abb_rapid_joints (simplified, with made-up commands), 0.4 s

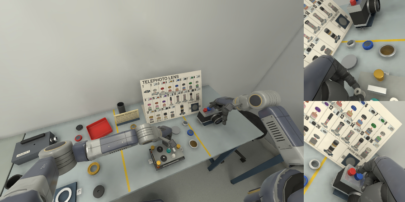R joints 83 59 -72 96 64 -71 -7, 484 -399 192, 0 0 -100, 98 17 0, 70, tips 15 -13 123, 15 102 125, 6 43 74, -10 40 66, -21 39 60. L joints 14 51 -91 89 35 -52 49, 409 -132 77, -15 -19 -97, -78 62 0, 3, tips 15 -33 125, 16 -57 126, 7 -45 62, -10 -43 56, -22 -42 51. Torso joints 688. Base. Camera 114 -11 702, 70 -8 -71, -11 -99 0
T_ROB_R: MoveAbsJ [83.0,58.8,-72.5,95.8,63.6,-71.3,-7.1], v10, fine, tool0;
T_ROB_R: g_MoveTo 70.4;
T_ROB_R: Set_thumb [15.4,-12.5,122.9];
T_ROB_R: Set_index [15.4,102.4,124.8];
T_ROB_R: Set_middle [6.3,43.4,74.3];
T_ROB_R: Set_ring [-9.9,40.3,65.8];
T_ROB_R: Set_little [-21.5,38.5,59.7];
T_ROB_L: MoveAbsJ [14.0,51.2,-91.5,89.4,34.8,-52.1,48.6], v10, fine, tool0;
T_ROB_L: g_MoveTo 2.6;
T_ROB_L: Set_thumb [15.4,-33.4,124.7];
T_ROB_L: Set_index [15.9,-56.9,125.9];
T_ROB_L: Set_middle [6.6,-45.0,62.4];
T_ROB_L: Set_ring [-10.5,-42.5,55.7];
T_ROB_L: Set_little [-21.9,-41.8,51.0];
Set_torso [688.2];
Set_base [0.0,0.0,0.0];

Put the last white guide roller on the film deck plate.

T_ROB_R: g_MoveTo 70.6;
T_ROB_R: Set_thumb [15.1,-11.9,123.5];
T_ROB_R: Set_index [15.4,105.7,123.5];
T_ROB_R: Set_middle [6.1,42.8,74.5];
T_ROB_R: Set_ring [-9.6,40.0,66.7];
T_ROB_R: Set_little [-21.2,38.6,59.7];
T_ROB_L: MoveAbsJ [13.9,50.3,-91.9,88.2,34.1,-51.0,48.3], v30, fine, tool0;
T_ROB_L: g_MoveTo 0.0;
T_ROB_L: Set_thumb [16.7,-42.8,122.3];
T_ROB_L: Set_index [17.5,-47.2,122.7];
T_ROB_L: Set_middle [6.6,-44.9,62.2];
T_ROB_L: Set_ring [-10.7,-42.8,55.4];
T_ROB_L: Set_little [-21.4,-41.7,51.0];
